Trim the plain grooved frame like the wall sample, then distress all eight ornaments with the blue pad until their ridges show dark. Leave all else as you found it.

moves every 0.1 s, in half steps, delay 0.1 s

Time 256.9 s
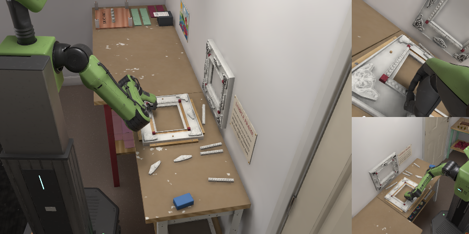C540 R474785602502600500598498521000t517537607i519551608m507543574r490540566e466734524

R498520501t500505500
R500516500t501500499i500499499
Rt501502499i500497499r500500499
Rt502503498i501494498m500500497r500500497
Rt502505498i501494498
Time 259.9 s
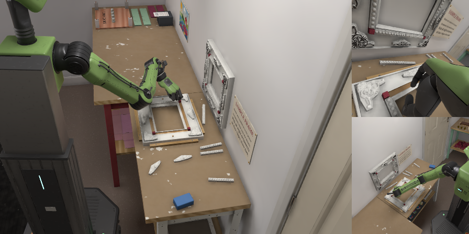C540 R508777617518598508573492432010t518529606i518565608m507544574r490540566e467732558

B500500492
B499500478
B499500461
R500500497 B499500446
R500500497500500500500 B499500435
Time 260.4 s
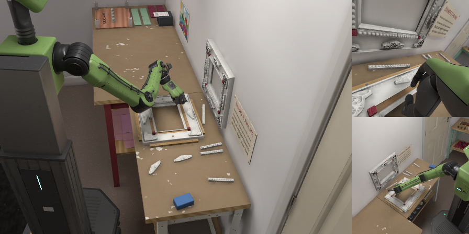C540 R518777599519598506565492424010t518529606i518565608m507544574r490540566e470732548

R502500499 B498500428
B498500425
B498500424
B498500430
B498500440
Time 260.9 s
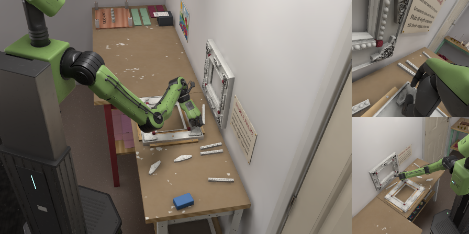C540 R536777554519598502543493410010t518529606i518565608m507544574r490540566e473732518

B498500453
R488500530 B499500467
B500500483
hold
R508512514
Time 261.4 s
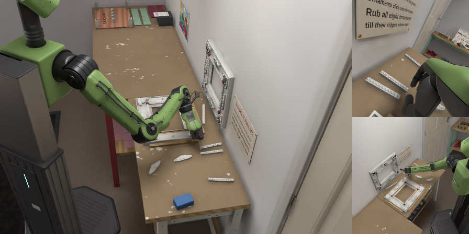C540 R536776542519598500536493407010t518529606i518565608m507544574r490540566e472732506

hold
hold
hold
hold
hold
